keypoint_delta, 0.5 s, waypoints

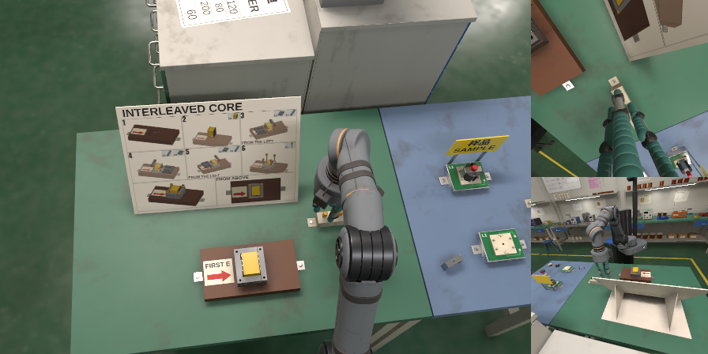R 213 1203 516, 0 100 -1, -38 1 92, 32. Base. Camera 2088, 5 89 45, 100 -5 0

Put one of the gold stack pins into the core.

R500529501498500509505500492
